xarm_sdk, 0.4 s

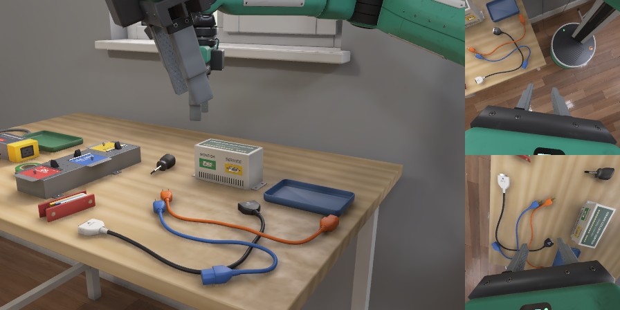R 585 -487 210, 2 -1 -100, -19 -98 0, 61. L 588 -93 319, -28 -19 -94, -41 91 -6, 38. Camera 572 367 392, -6 -95 -30, -100 6 0
right.set_servo_cartesian([585.1, -486.5, 209.6, 179.8, -1.1, -10.7])
right.set_gripper_position(472)
left.set_servo_cartesian([587.9, -93.4, 318.8, -176.5, -19.4, -157.2])
left.set_gripper_position(292)

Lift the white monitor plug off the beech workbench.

right.set_servo_cartesian([667.4, -456.2, 162.0, 179.8, -2.6, -17.6])
left.set_servo_cartesian([582.2, -122.5, 299.9, -178.1, -31.5, -143.0])
